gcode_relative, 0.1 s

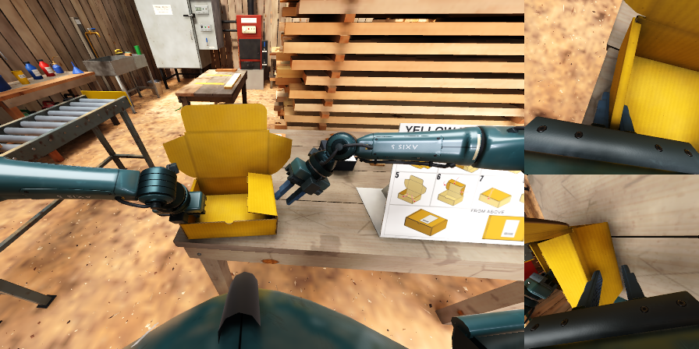R 444 -100 62, 2 58 -82, -3 -82 -58, 34. L 443 168 18, 38 -1 -93, -2 -100 0, 9. Base. Camera 112 -7 448, 75 -6 -66, -9 -100 0

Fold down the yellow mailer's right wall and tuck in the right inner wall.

T1 G91 G1 X0.3 Y-0.6 Z5.1 A0.9 B-0.1 C0.0 S34.7
T2 G91 G1 X0.0 Y0.0 Z0.0 A0.0 B0.0 C0.0 S6.5
